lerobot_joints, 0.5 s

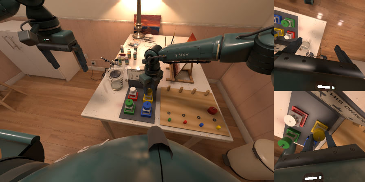R joints 102 6 -116 79 -72 69 23, 483 5 87, -1 0 -100, 68 -73 -1, 38. L joints 112 68 -90 112 106 -106 46, 389 314 271, 0 0 -100, 0 100 0, 110. Torso joints 296. Base. Camera 107 13 493, 66 11 -74, 16 -99 0
{"right_j1.pos": 101.8, "right_j2.pos": 6.4, "right_j3.pos": -115.8, "right_j4.pos": 78.8, "right_j5.pos": -72.1, "right_j6.pos": 69.3, "right_j7.pos": 23.5, "right_grip.pos": 34, "left_j1.pos": 111.7, "left_j2.pos": 67.6, "left_j3.pos": -89.6, "left_j4.pos": 111.6, "left_j5.pos": 105.6, "left_j6.pos": -105.7, "left_j7.pos": 46.2, "left_grip.pos": 100, "t1.pos": 296.4, "forward.pos": 0.0, "left.pos": 0.0, "turn_left.pos": 0.0}

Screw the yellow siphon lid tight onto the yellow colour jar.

{"right_j1.pos": 105.8, "right_j2.pos": 4.1, "right_j3.pos": -122.0, "right_j4.pos": 78.6, "right_j5.pos": -66.0, "right_j6.pos": 64.7, "right_j7.pos": 86.3, "right_grip.pos": 27, "left_j1.pos": 111.7, "left_j2.pos": 67.6, "left_j3.pos": -89.6, "left_j4.pos": 111.5, "left_j5.pos": 105.6, "left_j6.pos": -105.7, "left_j7.pos": 46.2, "left_grip.pos": 100, "t1.pos": 296.1, "forward.pos": 0.0, "left.pos": -0.1, "turn_left.pos": 0.0}
